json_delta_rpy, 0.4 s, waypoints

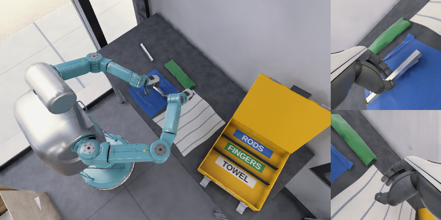R 648 -234 103, 1 0 -100, 99 15 1, 30, tips 15 24 125, 21 69 125, 4 69 125. L 580 -17 47, -1 1 -100, -100 -8 1, 13, tips 16 -30 124, 21 -58 125, 5 -58 126. Base. Camera 230 -642 1339, 21 33 -92, 77 -63 -4

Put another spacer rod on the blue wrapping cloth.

{"right": {"position": {"x": -0.1, "y": 0.1, "z": -0.4}, "thumb": {"thumb_x": 0.1, "thumb_y": -0.2, "thumb_z": 0.0}, "index": {"index_x": 0.0, "index_y": 0.1, "index_z": 0.0}, "middle": {"middle_x": 0.0, "middle_y": 0.1, "middle_z": 0.0}}, "left": {"position": {"x": -0.2, "y": -0.4, "z": -1.3}, "rotation": {"roll": -0.1, "pitch": -0.1, "yaw": -0.1}, "grip": 0.00, "thumb": {"thumb_x": 0.7, "thumb_y": -14.7, "thumb_z": -4.9}, "index": {"index_x": -1.3, "index_y": 8.5, "index_z": -3.5}, "middle": {"middle_x": 0.2, "middle_y": 4.7, "middle_z": -2.5}}}
